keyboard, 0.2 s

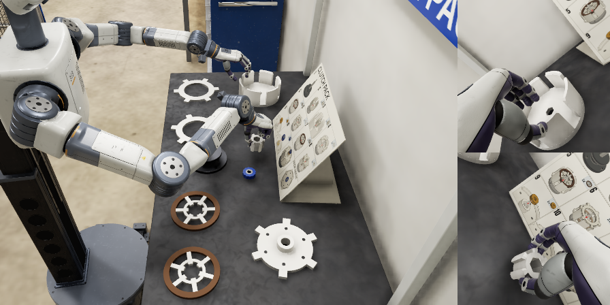R 105 874 1030, 0 100 0, 81 0 58, 40, tips 15 19 124, 23 76 125, 6 73 125, -10 43 57, -21 41 52. L 57 833 1383, 41 91 -1, -91 41 4, 35, tips 15 -22 124, 21 -71 126, 4 -72 125, -13 -71 121, -28 -72 109. Base. Camera 939, 1 67 74, 100 -1 0

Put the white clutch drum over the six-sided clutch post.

R> x15 L> f1 x3 thumb 0 -1 0 index 0 1 0 middle 0 1 0
